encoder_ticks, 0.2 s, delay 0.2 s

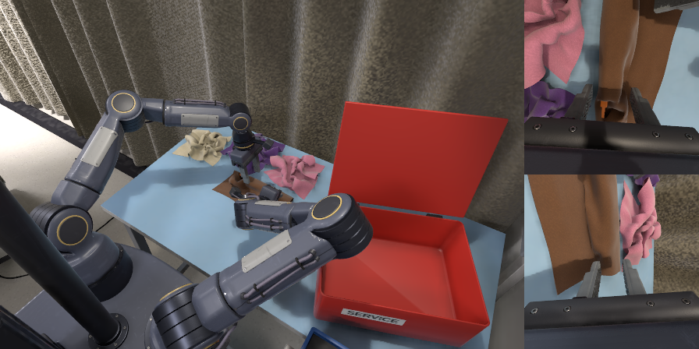R joints 24 51 41 125 -144 55 29, 528 -121 51, 79 7 -61, 62 -3 79, 30. L joints 5 66 49 68 -56 73 -43, 574 4 61, 0 -17 -98, -100 0 0, 53. Torso joints 516. Base. Camera -66 -451 868, 59 38 -72, 54 -84 0
2327,2623,2515,3475,405,2677,2382,30,2108,2804,2601,2820,1406,2877,1559,53,516,0,0,2048

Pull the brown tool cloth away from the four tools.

2265,2605,2536,3444,617,2729,2395,27,2118,2748,2578,2884,1422,2858,1709,45,516,0,0,2048
